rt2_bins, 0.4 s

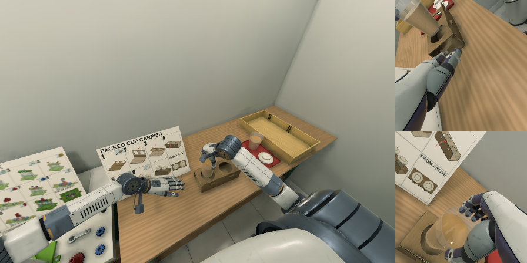R 465 -283 1049, -1 0 -100, 100 0 -1, 71, tips 15 4 125, 21 90 125, 4 90 125, -12 86 121, -28 87 109. L 458 -28 925, 0 0 -100, 3 100 0, 30, tips 55 -104 75, 27 -143 97, 4 -153 102, -18 -145 98, -40 -123 85. Base. Camera 125 -40 1605, 67 -36 -65, -47 -88 0

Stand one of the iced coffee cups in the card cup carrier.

0 127 126 103 128 128 128 106 128 128 128 128 128 128 128 128 128 128 128 128 128 128 128 128 128 128 128 128 128 177 128 128 128 128 128 128 128 128 128 128 128 128 128 128 128 128 128 128
